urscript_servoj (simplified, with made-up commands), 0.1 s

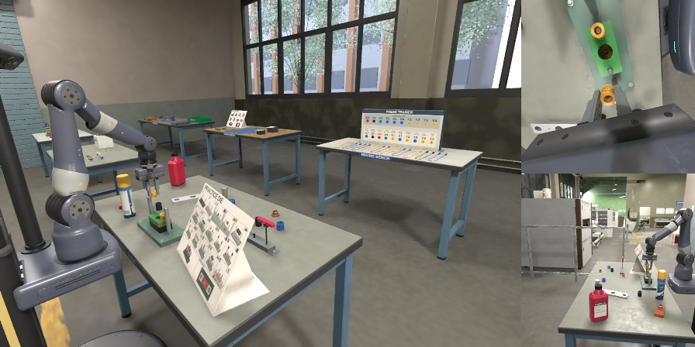R joints -18 14 108 0 58 -73, 374 101 162, 0 0 -100, -100 0 0, 24. Torso joints 471. Base. Camera -31 -1090 580, 63 72 -29, 75 -67 -4
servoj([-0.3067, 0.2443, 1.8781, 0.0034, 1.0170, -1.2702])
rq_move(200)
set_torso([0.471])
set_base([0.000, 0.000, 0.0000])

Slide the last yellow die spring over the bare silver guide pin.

servoj([-0.2727, 0.2486, 1.9455, -0.0022, 0.9498, -1.3010])
rq_move(219)
set_base([0.000, 0.000, 0.0001])
